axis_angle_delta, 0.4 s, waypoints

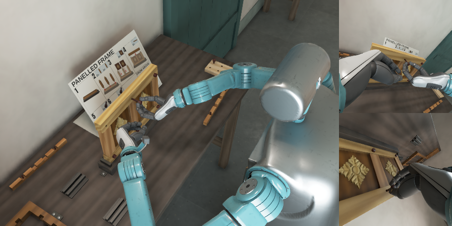R 597 41 244, 100 5 -5, -7 80 -60, 6, tips 15 37 124, 24 56 125, 6 59 125. L 530 142 253, 0 -93 -38, -100 -1 4, 4, tips 16 -37 125, 21 -56 125, 4 -57 125. Base. Camera 25 758 1239, 35 -55 -76, -85 -53 0

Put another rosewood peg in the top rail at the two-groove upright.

right position: 0.6 0.0 0.0; rotation: 0.45 0.14 0.88 0.1; gripper: 0.0; thumb: 0.1 1.4 -0.5; index: -0.2 -0.7 -0.3; middle: 0.0 -0.7 -0.3
left position: 0.0 0.0 0.0; gripper: 0.5; thumb: 0.0 0.0 0.0; index: 0.0 0.0 0.1; middle: 0.0 0.0 0.0
base: 0.0 0.0 0.0
